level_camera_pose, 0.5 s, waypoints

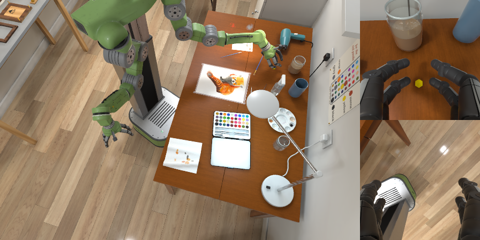R -381 1213 451, 6 99 -9, -90 1 -45, 126, tips 18 -74 147, 18 74 147, -18 74 147, -18 -74 147. L 619 1287 998, 68 69 -26, -36 0 -93, 35, tips 18 25 146, 18 -25 147, -18 -25 147, -18 25 146. Base. Camera 1352, -3 91 41, 100 3 0
R405803363506599491410501455126t500500500i500500500m500500500r500500500 L655822499568569474464500407035t500500500i500500500m500500500r500500500 B500500500

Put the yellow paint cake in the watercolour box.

L655824499568569475465500406027t500495500i500505500m500506500r500496500
